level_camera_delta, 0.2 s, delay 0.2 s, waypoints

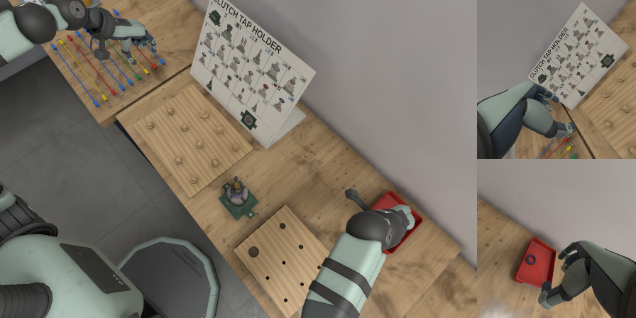R 338 705 122, 1 100 1, 94 -1 33, 33, tips 13 8 92, 13 70 93, 5 36 62, -8 34 55. L -264 563 527, 0 100 -1, -77 0 -64, 31, tips 13 -9 104, 13 -70 105, 6 -36 62, -8 -34 56. Base. Camera 847, -3 93 38, 100 3 0

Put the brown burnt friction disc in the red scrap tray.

R489485494500499501501t500500500i500500500m500500500r500500499 L500500500499500500501t500501500i499499500m500500500r500500500 B500499500
